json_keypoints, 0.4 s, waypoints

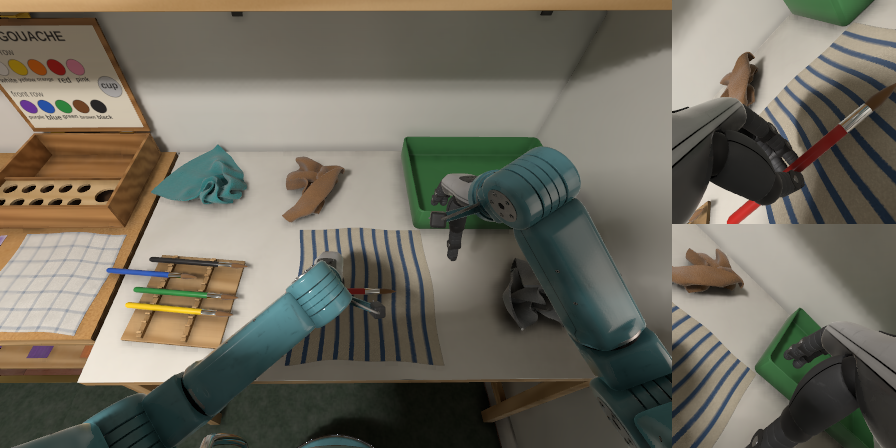R 467 -189 210, 0 0 -100, 100 0 0, 96, tips 15 -12 123, 21 106 124, 4 106 125. L 421 8 56, 0 1 -100, -100 0 0, 7, tips 15 -36 124, 21 -58 125, 4 -58 125. Base. Head 0 52. Camera 120 0 651, 62 0 -78, 0 -100 0
{"right": {"points": [467.0, -188.9, 330.4, 408.9, -189.0, 210.4, 524.9, -189.0, 210.3], "thumb": [15.0, -12.0, 123.1], "index": [21.2, 105.6, 124.3], "middle": [4.0, 106.3, 125.3]}, "left": {"points": [421.6, 7.5, 176.3, 408.0, 8.3, 56.3, 434.7, 8.2, 56.3], "thumb": [15.2, -36.2, 123.9], "index": [20.8, -58.0, 125.2], "middle": [4.4, -57.9, 124.7]}, "base": [0.0, 0.0, 0.000], "head": [0.000, 0.901]}

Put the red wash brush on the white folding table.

{"right": {"points": [467.0, -188.9, 330.7, 408.9, -188.9, 210.7, 524.9, -188.9, 210.6]}, "left": {"points": [425.1, -24.4, 162.2, 414.8, -24.7, 42.2, 434.8, -24.8, 42.2], "thumb": [17.1, -49.8, 119.4], "index": [20.9, -49.3, 122.4], "middle": [4.6, -52.3, 122.1]}, "base": [-0.1, 0.2, 0.000]}
